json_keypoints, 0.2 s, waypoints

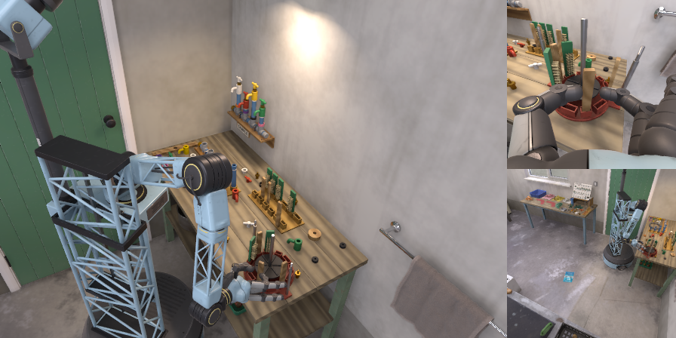R 54 -586 138, 93 -29 -21, -29 -96 4, 27, tips 0 -27 157, 30 125 157, 0 24 161, -30 125 157. Base. Camera -801 -874 1291, 75 29 -59, 39 -92 5
{"arm": {"points": [-57.5, -551.1, 163.7, 61.2, -563.8, 137.5, 47.6, -608.5, 139.4], "thumb": [0.0, -26.5, 157.4], "index": [30.3, 124.6, 156.6], "middle": [0.0, 23.5, 160.6], "ring": [-30.3, 124.9, 156.7]}, "base": [0.0, 0.0, 0.000]}

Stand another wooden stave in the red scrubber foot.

{"arm": {"points": [-74.5, -549.4, 173.4, 44.3, -561.8, 147.3, 30.6, -607.0, 149.2], "thumb": [0.0, -26.4, 157.5], "index": [30.3, 124.2, 156.6], "middle": [0.0, 23.7, 160.5], "ring": [-30.3, 124.8, 156.7]}}
